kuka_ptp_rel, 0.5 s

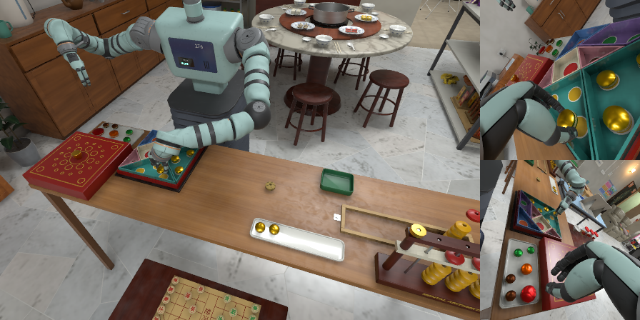R joints -13 62 52 127 -113 115 113, 298 -404 220, -1 0 -100, 63 77 -1, 12, tips 13 27 104, 18 52 105, 3 52 105. L joints 71 36 -60 79 122 -79 -35, 506 22 56, 0 0 -100, 26 97 0, 16, tips 13 -20 105, 13 -59 105, 6 -37 55. Torso joints 198. Base. Camera 1030 500 727, -68 -23 -70, -32 95 -1

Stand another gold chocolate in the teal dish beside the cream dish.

R: GRIP(12.1)
L: PTP_REL {A1 -2.20, A2 -1.93, A3 -0.18, A4 -2.83, A5 -1.95, A6 1.32, A7 -3.09}
L: GRIP(1.1)
